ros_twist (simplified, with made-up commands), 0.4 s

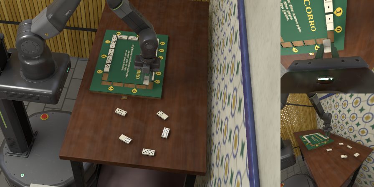R 541 57 74, 0 0 -100, 100 -2 0, 23. Base. Camera 659 -1175 1373, -8 66 -75, 99 13 1

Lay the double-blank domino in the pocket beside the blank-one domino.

twist: {linear: {x: 0.037, y: 0.031, z: -0.061}, angular: {x: -0.01, y: -0.01, z: 0.05}}
gripper: {position: 0.013}
cmd_vel: {linear: {x: 0.000, y: 0.000}, angular: {z: 0.000}}
